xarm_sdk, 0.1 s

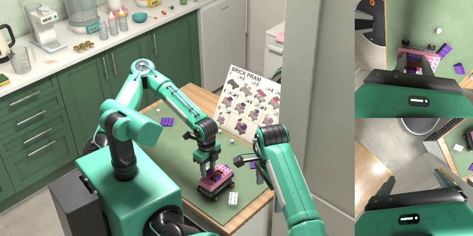R 364 -293 352, 0 0 -100, 30 96 0, 110. L 436 119 104, 0 -1 -100, 98 19 0, 40. Base. Camera -309 -966 1314, 41 70 -58, 83 -55 -8
right.set_servo_cartesian([363.8, -292.6, 351.6, 180.0, 0.0, 162.8])
right.set_gripper_position(850)
left.set_servo_cartesian([436.2, 119.1, 104.4, -179.8, 0.3, 101.2])
left.set_gripper_position(309)
base.move(0.0, 0.0, 0.0)

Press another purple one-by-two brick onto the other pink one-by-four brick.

right.set_servo_cartesian([364.1, -292.6, 351.9, 180.0, 0.0, 162.8])
left.set_servo_cartesian([436.4, 118.6, 105.6, -180.0, 0.4, 101.1])
left.set_gripper_position(350)
base.move(0.1, -0.1, 0.0)
